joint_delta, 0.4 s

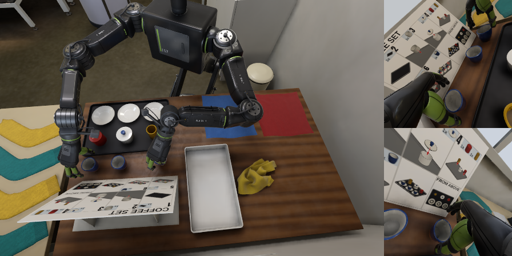R joints 87 19 -88 56 -112 57 -145, 698 -117 84, 0 0 -100, 99 14 1, 83, tips 15 -1 125, 23 96 126, 6 97 126, -10 40 66, -22 39 59. L joints 75 41 -75 105 50 -78 58, 543 141 80, -1 0 -100, -100 9 1, 82, tips 15 1 125, 23 -96 126, 6 -96 125, -10 -40 66, -22 -39 59. Torso joints 319. Base. Camera 690 359 802, -41 -18 -90, -42 91 1

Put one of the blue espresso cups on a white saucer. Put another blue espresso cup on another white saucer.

R481500493498487480509496t500503500i500498500m500497500r500501500l500500500 L473501491496473522506490t500495500i500502500m500505500r500499499l501500499 B500500500
